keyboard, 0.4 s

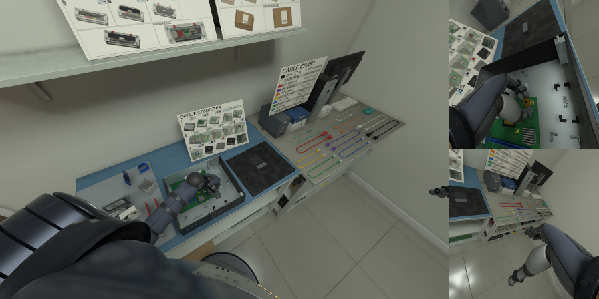R 513 354 107, 0 100 0, 37 0 93, 96, tips 15 -12 123, 21 106 124, 4 106 125, -13 107 122, -28 104 102. L -59 742 347, -7 99 -10, -58 -13 -81, 24, tips 15 -27 125, 24 -66 126, 6 -66 125, -10 -41 66, -22 -39 59. Base. Camera 788, 0 76 65, 100 0 0

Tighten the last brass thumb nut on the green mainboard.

L> x6 thumb 0 -6 0 index 0 4 0 middle 0 3 0
